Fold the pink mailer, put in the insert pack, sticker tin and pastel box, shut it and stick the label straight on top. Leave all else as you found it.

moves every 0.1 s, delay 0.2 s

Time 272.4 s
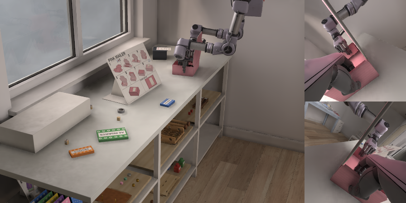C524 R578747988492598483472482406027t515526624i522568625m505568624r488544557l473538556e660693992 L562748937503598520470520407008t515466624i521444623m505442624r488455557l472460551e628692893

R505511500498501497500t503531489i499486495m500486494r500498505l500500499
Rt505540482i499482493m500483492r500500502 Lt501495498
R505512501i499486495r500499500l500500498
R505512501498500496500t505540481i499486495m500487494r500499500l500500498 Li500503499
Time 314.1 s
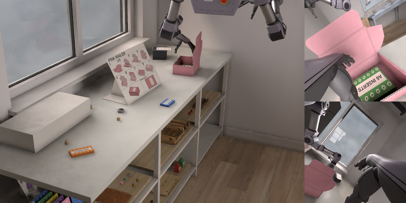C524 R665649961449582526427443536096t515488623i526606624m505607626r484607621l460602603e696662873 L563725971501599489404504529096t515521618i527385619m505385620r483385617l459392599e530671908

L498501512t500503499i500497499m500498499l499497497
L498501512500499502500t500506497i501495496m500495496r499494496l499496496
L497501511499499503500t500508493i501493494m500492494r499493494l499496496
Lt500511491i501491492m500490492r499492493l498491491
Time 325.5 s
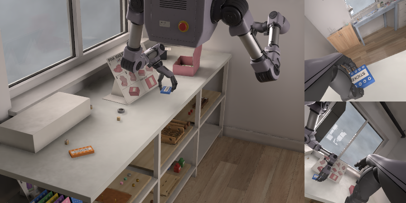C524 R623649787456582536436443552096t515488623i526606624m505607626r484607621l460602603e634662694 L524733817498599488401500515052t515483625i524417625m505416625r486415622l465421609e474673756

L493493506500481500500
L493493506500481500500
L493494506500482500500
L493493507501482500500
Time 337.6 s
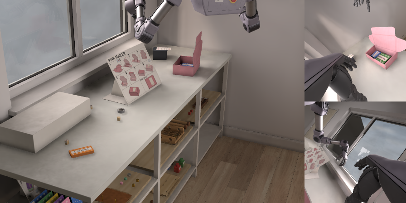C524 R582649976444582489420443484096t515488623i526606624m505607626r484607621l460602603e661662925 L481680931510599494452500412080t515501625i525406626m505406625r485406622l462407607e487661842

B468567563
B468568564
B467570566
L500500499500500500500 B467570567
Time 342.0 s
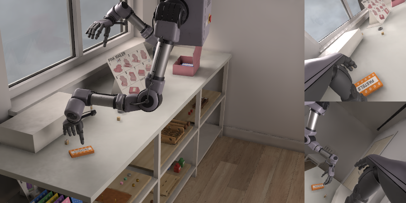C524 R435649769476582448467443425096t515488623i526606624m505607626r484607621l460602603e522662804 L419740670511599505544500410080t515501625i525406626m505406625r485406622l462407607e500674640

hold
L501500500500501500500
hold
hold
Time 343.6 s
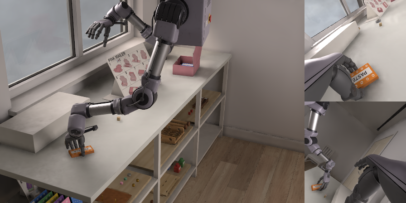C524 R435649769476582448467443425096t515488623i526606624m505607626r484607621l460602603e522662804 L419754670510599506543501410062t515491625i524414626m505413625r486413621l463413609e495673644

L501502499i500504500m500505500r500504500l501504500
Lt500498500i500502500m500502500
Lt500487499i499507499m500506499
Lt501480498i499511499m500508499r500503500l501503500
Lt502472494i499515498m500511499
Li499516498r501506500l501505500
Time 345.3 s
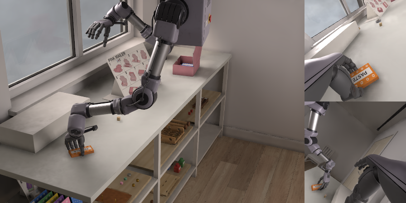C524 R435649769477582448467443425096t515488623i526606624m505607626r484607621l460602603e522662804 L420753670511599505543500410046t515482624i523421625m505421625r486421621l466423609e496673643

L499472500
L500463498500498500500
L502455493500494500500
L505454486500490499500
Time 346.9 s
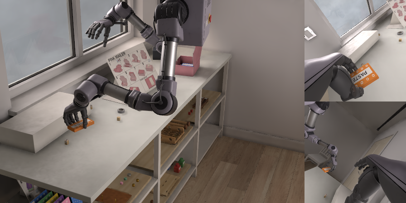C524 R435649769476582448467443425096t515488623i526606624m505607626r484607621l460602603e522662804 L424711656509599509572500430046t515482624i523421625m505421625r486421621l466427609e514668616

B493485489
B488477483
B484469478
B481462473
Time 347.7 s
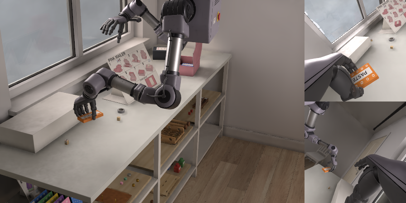C524 R457648796471582450459443429096t515488623i526606624m505607626r484607621l460602603e550662824 L434711685510599508564500423046t515482624i523421625m505421625r486421621l466427609e521668638

B466438454
B465436453
L500500500500500501500 B464434452
B465435453
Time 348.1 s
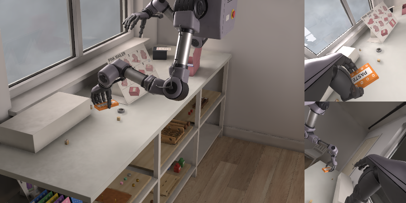C524 R488649826465582454451442435096t515488623i526606624m505607626r484607621l460602603e585662843 L452711719511599507554500416046t515482624i523421625m505421625r486421621l466427609e532668662

B465436453
B466437453
B467439455
B470443458
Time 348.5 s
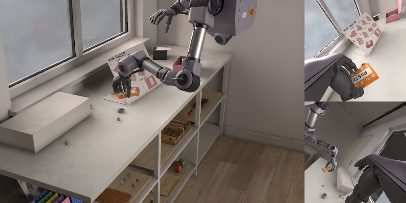C524 R526648854459582459443442442096t515488623i526606624m505607626r484607621l460602603e624662858 L475711753511599505542500409046t515482624i523421625m505421625r486421621l466427609e548668686

Lm500510497l499501500 B472448462
B476454467
B479460471
Lr500503500l499501500 B483467476
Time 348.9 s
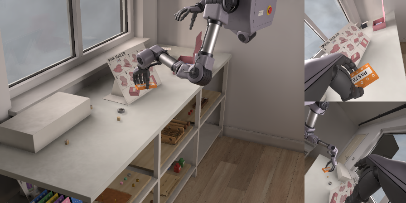C524 R561649874455582464436443449096t515488623i526606624m505607626r484607621l460602603e658662866 L499711780511599504532500405046t515482624i523421625m505421625r486421621l466427609e563668703

L498499499l499501500 B487473481
Ll499501500 B491481487
Lr500504500l499501500 B495490492
Ll499501500 B500496495
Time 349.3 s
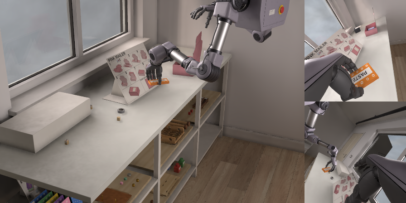C524 R582649883453582467433443453096t515488623i526606624m505607626r484607621l460602603e675662869 L514712793512599503525500403046t515482624i523421625m505421625r486421622l467427609e571668712

Ll499500500 B507496494
Li499520496m500510498l500501500 B515491487
B524485479
B532479471
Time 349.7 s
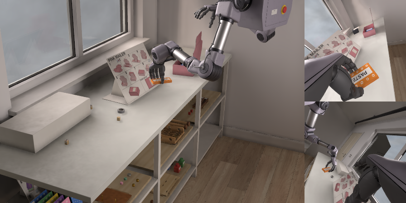C524 R585649886452582468432442455096t515488623i526606624m505607626r484607621l460602603e677662871 L515711797512599503524500403046t515482624i523421625m505421625r486421622l467427609e570668716

B539474465
B545470459
B551466453
B555464450
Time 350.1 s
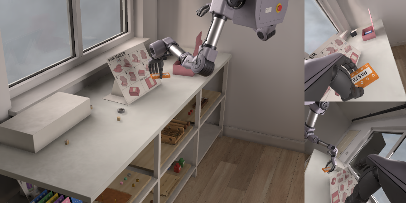C524 R592649907450582472428443461096t515488623i526606624m505607626r484607621l460602603e683662885 L515711824512599502515500401046t515482624i523421625m505421625r486421622l467428609e562668741

B559461447
B560460446
B561459444
B560460444
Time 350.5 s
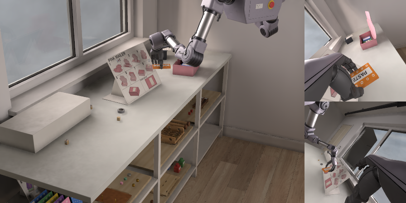C524 R607649940446582480423442471096t515488623i526606624m505607626r484607621l460602603e695662906 L519711869512599500501500400046t515482624i523421625m505421625r486421622l467428609e553668782

B558461446
B555463449
B551466453
B545471459
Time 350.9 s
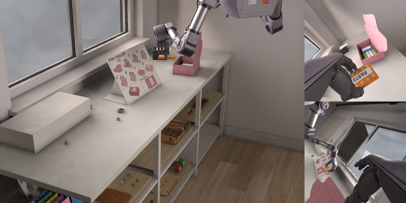C524 R629649973444582489420442484096t515488623i526606624m505607626r484607621l460602603e710662925 L531711916512599498485500401046t515482624i523421625m505421625r486421622l467428609e551668824

B540474464
B533479471
B525484478
B516491486
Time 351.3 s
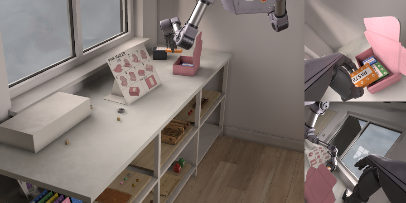C524 R648648994443582495419442493096t515488623i526606624m505607626r484607621l460602603e722662936 L544711950512599497474500403046t515482624i523421625m505421625r486421622l467428609e553668853

B507496493
hold
hold
hold
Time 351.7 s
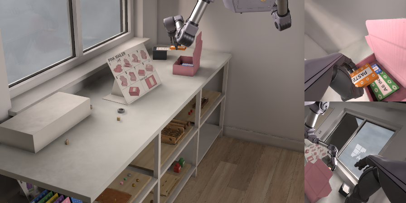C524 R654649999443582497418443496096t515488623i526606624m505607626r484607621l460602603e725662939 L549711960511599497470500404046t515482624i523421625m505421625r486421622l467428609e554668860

hold
hold
R504510489496504499500t500501501i500497501m500498500r500498500l500499501 L511515497
R509521479493508497500t500504501i500495501r500495500l501497502 L523531495
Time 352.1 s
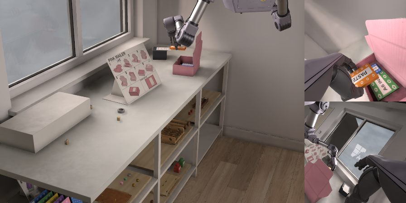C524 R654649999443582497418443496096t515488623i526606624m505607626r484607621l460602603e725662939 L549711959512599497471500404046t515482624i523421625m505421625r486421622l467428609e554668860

R513528472491511496500t500519504i499488503m500494500r500495500l501496502 L531541491
R511526473491511497500t500503501i500498500m500498500r500498500l500499501 L529540493
R510526474491511497500t500501500i500498500m500496500r500496500l500498501 L524538494
R511527473491510497500t500497499i500499499m500496500r501494500 L520538495
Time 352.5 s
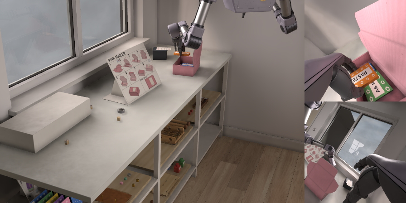C524 R658658991446584495416447513085t515499626i525597627m505602626r484602621l461599605e734665925 L559726957512599497471500404046t515482624i523421625m505421625r486421622l467428609e569673859

R511527473490510497500t500500499m500496500l501496502 L512538497
R511526473490510496500t500502500i500497500m500495500r500495500l501496502 L504536500
R510525474491511496500t500503500i500496500m500495500r500496500l501496502 L500528501
R511527474491511496500t500503500m500495500r500495500l501496502 L499522501
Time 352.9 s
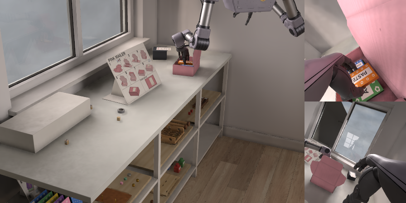C524 R663669979449586491417454532085t515497625i525595626m505597625r485595621l462595607e743664909 L565741955512599496470500404046t515482624i523421625m505421625r486421622l467428609e578675862

R511527473491510497500i500497500m500495500r500496500l501496502 L500517499
R511526474491510497500t500504500i500497500m500495500r500495500l501495502 L500513500t502470492i499518497m500509498r500503499
R511526474491510497500t500506500i500497500m500495500r500496500l501496501 L500507500t501474493i499516497m500508498r500503499
R510526474491510496500t500504500i500497500m500495500r500495500l501496500 L499503500t501481496i500511499m500506499r500502500
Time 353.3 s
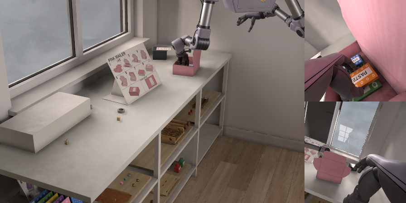C524 R668680968452587488422463550075t515501625i524591626m505591625r485589621l463589609e749661893 L565749956512599497470500404046t515482624i523421625m505421625r486421622l467428609e579676864

R511527474491511496500t500505500i500497500m500495500r500496500l501496500 Lt500493499i500504500m500502500r500501500
R511526474491511496500i500495500m500495500r500495500l501496500 Lt501500500i500499500m500499500r500500501l500499500
R511527474491510497500t500506500m500495500r500496500l501496500 Lr500499500
R510525475491509497500t500502500i500496500m500496500 Lt501500500i500499500m500499500r500499500l500498500
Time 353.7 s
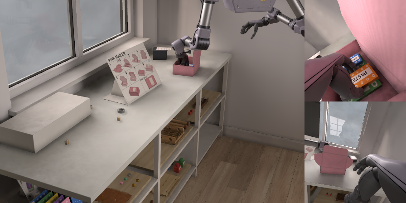C524 R673691958454587484429475566064t515507625i524586626m505584625r486584621l464583610e749658878 L564750956512599497470500404049t515484624i523420626m505420625r486420622l467428609e579676864

R506516484494506498500t500502500i500496500l500499500 Li500499500m500499500r500499500
Rt500502500 Lt500502500i500497500m500497500r500497500l499496500
Lt500508500i501494500m500493500r499494500l498491500
Rt500503500 Ll498490500
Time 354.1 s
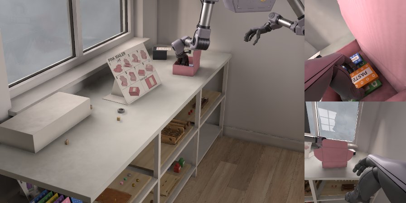C524 R675698950455587480435482574056t515510625i524581626m505580626r486581621l465581610e747656869 L564750956512599497471500404052t516485624i524418626m505418625r486418622l466426609e579676864

Rt500507499i500495499m500497499 Lt500504500i500498500m500497500r500498500l499494500
Rt501515498i499491499m500495499 Li500502500r500501500
R501500500t499500500i500501500m500501500 L500499500t499499500i500503500r500502500
Rt499495500 L500497500
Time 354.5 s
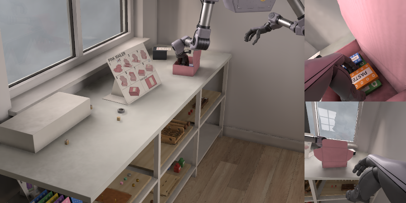C524 R675698951455587480434482573040t516521624i523575625m505577625r486581621l465581610e747656869 L564750956512599497471500404063t516491625i524415626m505413625r486414622l464416609e579676864

L500491500m500501500
Rt500497500 L500482500m500502500
L500470500m500502500
L500461500m500502500
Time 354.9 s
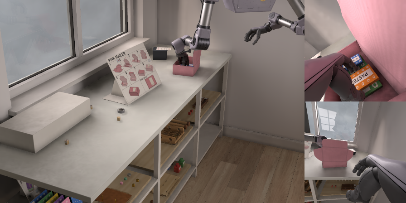C524 R675698951455587480434483573052t515513624i523580625m505580625r486581621l465581610e748656870 L564745956511599497471500404061t515491625i524416626m505414625r486415622l464416609e578676863

L500456500
L500453500500501499500t500499500i500501500m500501500r500501500l500501500
L501454500501500492500t500497500r500502500
L501455500502500485500t501489500i500505500m500503500r500503500l500502500
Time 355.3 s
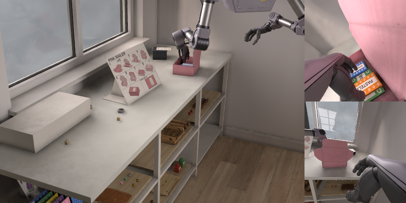C524 R675698951455587480434483573052t515513624i523580625m505580625r486581621l465581610e748656870 L565726956513599497470501405059t515490625i524417626m505416625r486416622l464417609e576675859

L500455500502500481500t500498500i500502500
R499500500 L500455501502500481500t501493500i500504500m500503500r500502500l500502500
L501455501503499481500t500503500i500501500
L501458500503499481500
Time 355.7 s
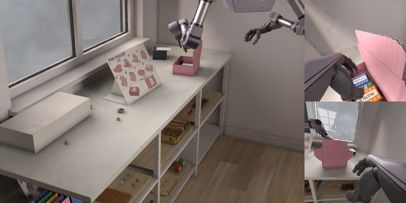C524 R675698951455587480434482573052t515513624i523580625m505580625r486581621l465581610e748656870 L566707956536593500472511405049t515483625i523420626m505419625r486419622l465419609e558668854

L500473500502500487500i500499500
L500489501
L501498501500500498500
hold
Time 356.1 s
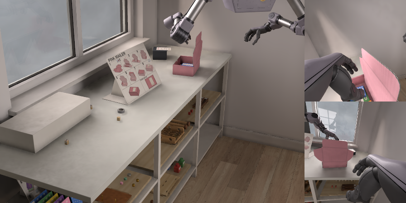C524 R675698951455587480434482573052t515513624i523580625m505580625r486581621l465581610e748656869 L567698956549587503474517405052t515487625i523420626m505419625r486419622l465419609e544660851

hold
hold
hold
hold
hold
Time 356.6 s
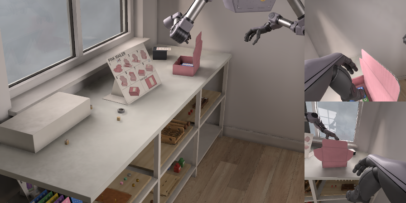C524 R675698951455587480434482573052t515513624i523580625m505580625r486581621l465581610e748656869 L567698956549587503474517405052t515487625i523420626m505419625r486419622l465419609e544660851

B500500502
B502498509
B506494518
B510491528
B513488538
B515486547
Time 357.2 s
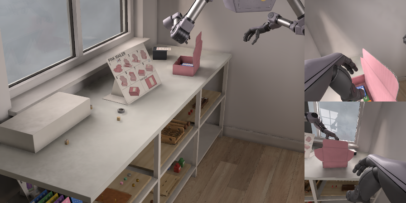C524 R673698954456587478431483570052t515513624i523580625m505580625r486581621l465581610e749656877 L565698955549587505479517404052t515487625i523420626m505419625r486419622l465419609e546660849

B518484556
B521482563
B524480570
B526477576
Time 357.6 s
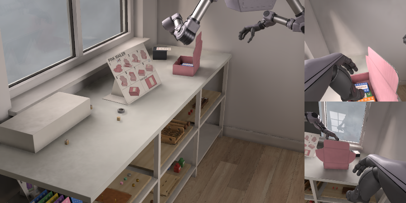C524 R665698966459587472421483559052t515513624i523580625m505580625r486581621l465581610e752656900 L558698950548587512493517402052t515487625i523420626m505419625r486419622l465419609e556660843

B527476580
B528476583
B529476586
B530475587
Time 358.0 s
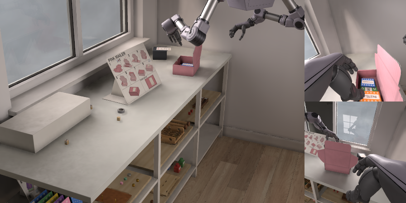C524 R651698981467587463410483540052t515513624i523580625m505580625r486581621l465581610e750656936 L550698941544587523515517403052t515487625i523420626m505419625r486419622l465419609e571660836

B530475586
B530476586
B528477582
B526478579
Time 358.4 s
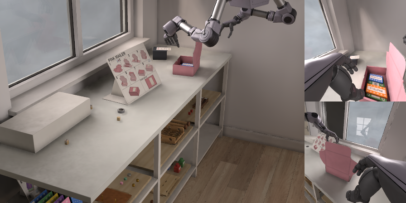C524 R632698993477587457403483517052t515513624i523580625m505580625r486581621l465581610e739656974 L543698930537587533539518410052t515487625i523420626m505419625r486419622l465419609e590660833

B524479573
B523480568
B520482560
B517485551
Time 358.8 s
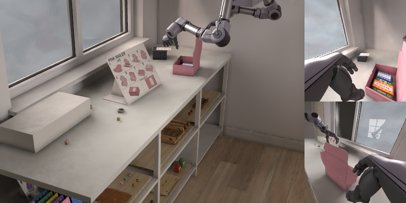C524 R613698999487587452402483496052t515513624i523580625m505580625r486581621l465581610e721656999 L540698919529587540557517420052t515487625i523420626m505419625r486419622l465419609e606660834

L501501499 B515487545
B512489535
B508492525
R501500499 B504495515
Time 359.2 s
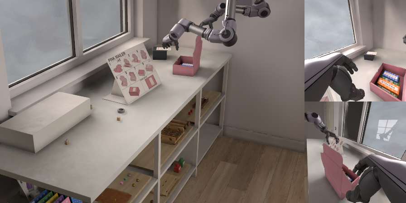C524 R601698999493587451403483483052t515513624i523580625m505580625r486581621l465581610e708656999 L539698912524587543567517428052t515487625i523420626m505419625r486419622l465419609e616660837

hold
hold
hold
hold
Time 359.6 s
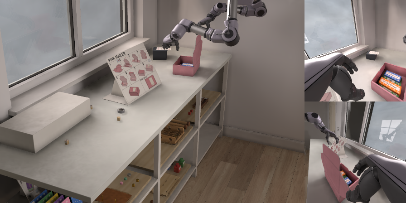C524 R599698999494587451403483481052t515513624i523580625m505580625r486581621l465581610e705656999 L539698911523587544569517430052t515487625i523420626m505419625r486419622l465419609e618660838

L521500503
L542500507
L555501508
L554500509
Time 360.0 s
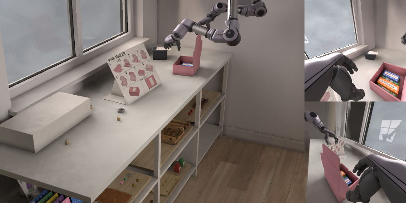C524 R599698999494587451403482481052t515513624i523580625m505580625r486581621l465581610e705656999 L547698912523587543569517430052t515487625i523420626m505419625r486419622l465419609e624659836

L553499509
Rt500502500i500498500m500498500r500498500l500499500 L550500509t500498500i500502500m500502500r500502500l500501500
R499502496t500503500i500499500m500499500r500496500l501497500 L533502509i500501500m500501500r500503500l501503500
R497505492t501509500i500496500m500498500r501494500l501495500 L515505510t500492499i500504499m500502499r500506500l501505500
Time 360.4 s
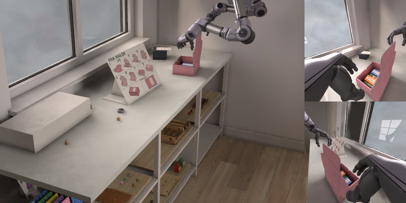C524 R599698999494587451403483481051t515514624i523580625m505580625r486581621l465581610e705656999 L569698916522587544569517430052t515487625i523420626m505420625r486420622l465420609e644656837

R495506490t500502500i500497500m500497500r500498500l500499500 L503506510t500497500i500503500m500503500r500503500l500502500
R496507492t500503500i500495500m500495500r500497500l501497500 L502507510t500496500i500505500m500505500r500504500l501503500
R496510492t500503500i500495500m500495500r500496500l501496500 L502510509t500497500i500504500r500504500l501504500
R497514493t500504500i500495500m500495500 L502513507t500496500i500505500m500505500r500505500l501504500
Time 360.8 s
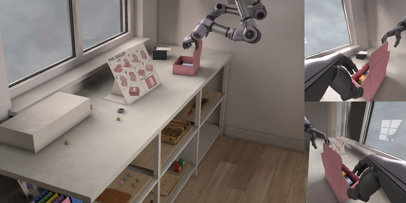C524 R597700998494587451403483481043t515518624i523576625m505576625r487576621l466577610e703661999 L573700920523587544569517430043t515481624i523425625m505423625r487425622l466424609e651661847

R498519494t500504500i500495500m500495500r500495500l501496500 L502519505t500496500i500505500m500504500r500505500l501505500
R499523496t500504500i500495500m500495500r500496500l501496500 L502523504t500496500i500505500m500504500r500505500l501505500
R498522497t500504500i500495500m500495500r500496500l501496500 L501523504t500496500i500505500m500505500r500504500l501505500
R498519498501499500500t500504500i500495500m500495500r500496500l501495500 L499519503500501500500t500496500i500505500r500504500l501505500
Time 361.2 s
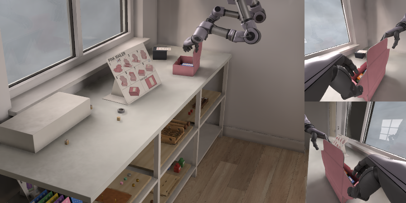C524 R596709995494587451403483481030t515524624i522568625m505569625r487570621l467570610e700664999 L574709922523587544569517430031t515476624i522432625m505430625r487432622l467431609e654664856

R498511499t500504500i500496500m500495500r500496500l501495500 L498511502499502501500t500496500i500505500m500504500r500504500l501504500
R497504500501498500500t500504500i500495500m500495500r500496500l501495500 L497504501499502501500t500496500i500505500m500505500r500505500l501504500
R497501501501497500500t500505500i500496500m500495500r500496500l501495500 L498501502499503501500t500495500i500504500r500505499l501504500
R497500501501497500500t500505500i500495500m500495500r500496500l501495500 L497500502t500495500i500504500m500505500r500505499l501505500
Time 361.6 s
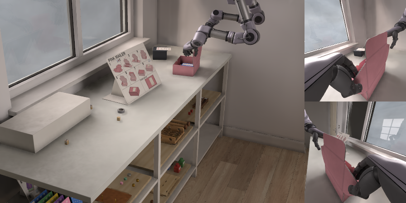C524 R596713995495587452404483479020t515528625i522563626m505563625r488565621l468565610e698666999 L573713923523588543567517428021t515472624i522437625m505435625r488436622l468436609e653666859

R497500500501498501500t500505500i500496500m500496500r500496500l501495500 L497500501499503501500t500496500i500504500m500505500r500504500l501504500
R497500500501497501500t500505500i500495500m500495500r500496500l501495500 L497500501499503501500t500495500i500505500m500505500r500504500l501504500
R497500500501497500500t500505500i499494500m500495500r500496500l501494500 L497500501499503501500t500495500i499505500m500505500r500505500l501506500
R496500501502497500500t500501500i499494500m500495500r500496500l501494500 L497500502500504501500t500499500i499506500m500505500r500505500l501506500
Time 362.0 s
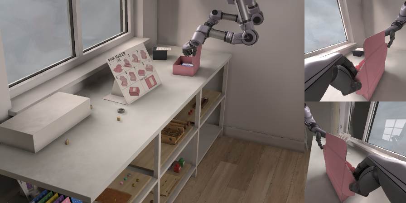C524 R594713995496588453405482474008t515534625i521557626m505557625r488559621l470558610e695667999 L572713923524588540564517425009t515466625i521443626m505442625r488443622l470442610e651667860

R493501499502492502500i500499499m500495500r500495500 L495501505500509502500i500501499m500505500r500505500l501505500
R488501498503486504500t500510497i500494498m500499499r501493500l501496500 L492501509499514504500i500500499m500505500
R485501498504482504500t501520493i499492496m500498498r501493500 L489501512499517506500t500492498i500505499m500500499r500504500l501503500
R485500497504481504500t502525490i499489495m500498497 L489500511500518506500t501483495i499509498m500501499r500504500l501503500
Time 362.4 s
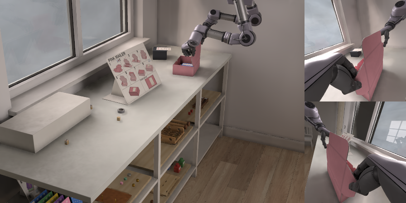C524 R592713995499589455409481464005t516533625i521555626m505552625r489554622l471552610e690670999 L570713925525589537554518418007t516468625i521445625m505447625r489448622l471447610e646670863

R486500496503482504500t502523491i499488495 L490500510500518506500t501481494i499511497m500501499
R486500496503482505500t502521492i499487495m500498499r500499500l500499499 L491501511500518506500t501479493i499510496m500502499
R488501496503483506500t502519493 L493501512501517506500t502479492i499511495
R489501495502483507500t503518493m500497499 L494501511502517507500t503479492i499513495m500502499
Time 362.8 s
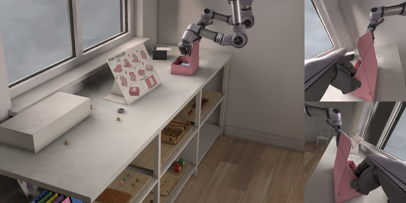C524 R586714994504592460423478441000t515539623i521555625m505551623r489549622l471550609e677674999 L566713929526592530530522407001t515464624i521447626m505449624r489452622l471450610e636674870

R491502493501484508500 L497502510504517507500
R492502493500484510500 L498502510506516508500i499514495m500503499l500501500
R493502492500484510500 L499502510506516508500i499514494r500501500
R494503493500484510500t503517493m500495497 L500503511506516508500r500504498
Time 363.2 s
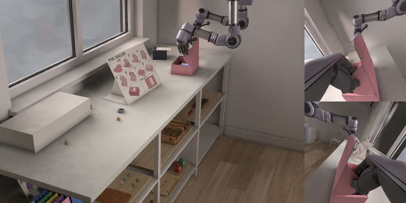C524 R582714992502593463441471424000t515540623i521554625m505552624r489549622l471550609e668676999 L564714933523593529505528404000t514461624i521447626m505449624r489451622l471451610e629676876

R494503492500484510500 L499503511506516508500
R494504493499485509500m500493496 L499504510506515507500i499512495m500504498r501506497
R491506495498489503500 L496506511504511502500
R487509498497493497500 L491509511501507495500
